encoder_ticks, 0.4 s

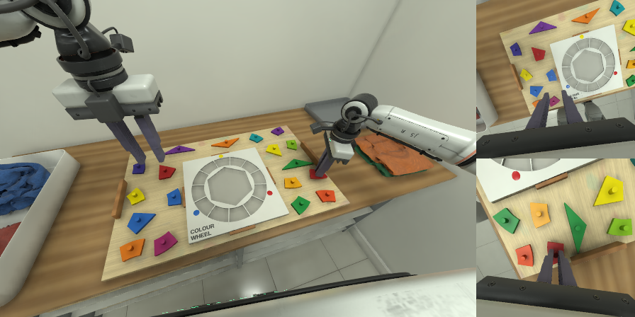R joints 65 62 -69 97 -102 89 -37, 462 -360 50, 0 0 -100, 94 -35 0, 12. L joints 113 38 -93 105 -70 96 -112, 418 151 256, 0 0 -100, 0 -100 0, 32. Torso joints 353. Base. Camera 148 -11 520, 66 -9 -74, -14 -99 0
2783,2756,1262,3153,891,3066,1628,12,3329,2486,993,3244,1252,3144,769,32,353,0,0,2048

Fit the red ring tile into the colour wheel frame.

2827,2718,1270,3224,908,3130,1554,0,3276,2559,962,3269,1187,3109,741,32,353,0,0,2048
